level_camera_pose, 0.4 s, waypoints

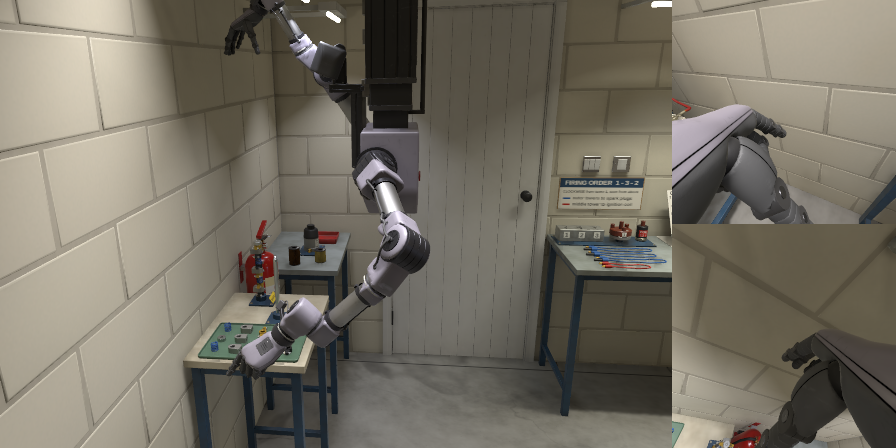R -314 -63 1870, -3 100 -1, -92 -3 40, 96, tips 15 -12 123, 26 105 124, 5 106 125, -16 106 122, -40 102 103. L -241 758 1229, -25 88 40, 84 -1 55, 72, tips 15 12 123, 26 -105 125, 5 -44 74, -11 -40 66, -27 -38 60. Base. Camera 912, -1 28 96, 100 2 0
R421484717497600499408497540096t500500500i500500500m500500500r500500500l500500500 L440689557475588540584499555072t500500500i500500500m500500500r500500500l500500500 B500500500

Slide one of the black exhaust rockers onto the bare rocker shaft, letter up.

L465703560475591533567492574071i500501500
